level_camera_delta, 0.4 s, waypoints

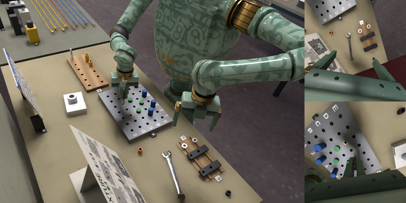R -56 710 759, -2 100 0, -98 -2 -22, 8. L 194 575 500, 1 100 0, 99 -1 -10, 110. Base. Camera 1681, 7 69 72, 99 -10 0

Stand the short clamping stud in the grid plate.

R534524462499490499492 L500500500500500500500 B500500500
